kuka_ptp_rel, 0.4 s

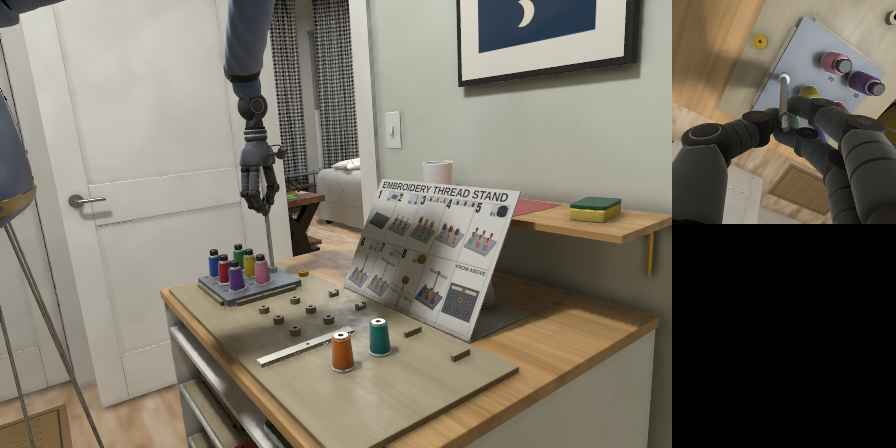R joints 105 7 -116 102 -63 10 -31, 679 112 214, -1 0 -100, -82 -58 1, 0, tips 0 -11 175, 15 12 178, -15 0 174. Torso joints 820. Camera 344 -1099 422, 40 89 -21, 90 -42 -8

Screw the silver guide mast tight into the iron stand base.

PTP_REL {A1 -2.33, A2 0.74, A3 3.01, A4 -0.92, A5 -3.50, A6 -1.77, A7 39.52}
